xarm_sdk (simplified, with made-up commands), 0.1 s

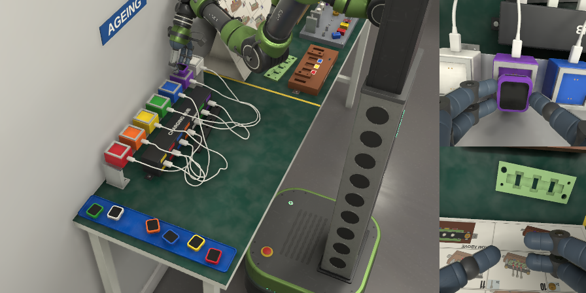R 337 -291 157, 8 1 -100, -15 99 0, 22, tips 0 -20 130, 12 19 131, -12 19 131. L 528 67 157, 6 1 -100, 0 100 1, 32, tips 0 26 145, 12 -24 146, -12 -24 146. Base. Camera -214 1330 1292, 30 -63 -72, -90 -43 0
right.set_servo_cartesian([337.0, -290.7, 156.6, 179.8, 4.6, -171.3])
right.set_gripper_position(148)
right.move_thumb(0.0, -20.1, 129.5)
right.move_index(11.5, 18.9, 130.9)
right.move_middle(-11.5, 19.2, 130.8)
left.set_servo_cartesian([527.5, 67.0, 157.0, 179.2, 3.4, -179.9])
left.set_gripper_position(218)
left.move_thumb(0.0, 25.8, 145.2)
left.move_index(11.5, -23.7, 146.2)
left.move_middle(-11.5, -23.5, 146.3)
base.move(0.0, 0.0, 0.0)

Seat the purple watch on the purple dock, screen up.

right.set_servo_cartesian([337.0, -290.8, 156.5, 179.9, 4.6, -171.3])
right.set_gripper_position(145)
right.move_thumb(0.0, -20.3, 129.6)
right.move_index(11.5, 19.0, 130.8)
right.move_middle(-11.5, 19.6, 131.0)
left.set_servo_cartesian([527.3, 67.0, 154.3, 178.5, 3.5, -179.9])
left.set_gripper_position(119)
left.move_thumb(0.0, 19.9, 143.9)
left.move_index(11.5, -19.8, 145.0)
left.move_middle(-11.5, -19.6, 145.1)
base.move(0.2, -0.1, 0.0)
